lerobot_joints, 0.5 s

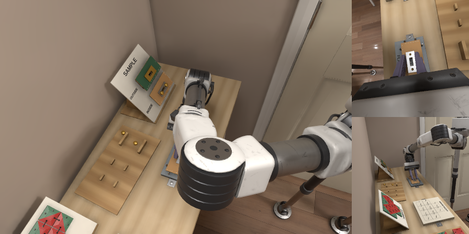R joints -38 108 108 124 -86 -107 13, 628 17 36, 7 67 -74, 99 -10 0, 23. Torso joints 566. Camera 520 345 715, 19 -55 -81, -97 -24 -6
{"j1.pos": -38.1, "j2.pos": 108.4, "j3.pos": 108.2, "j4.pos": 124.5, "j5.pos": -86.1, "j6.pos": -106.5, "j7.pos": 12.8, "grip.pos": 21, "t1.pos": 565.7}

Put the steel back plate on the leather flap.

{"j1.pos": -38.1, "j2.pos": 108.5, "j3.pos": 108.2, "j4.pos": 124.5, "j5.pos": -86.2, "j6.pos": -106.5, "j7.pos": 12.9, "grip.pos": 32, "t1.pos": 565.7}
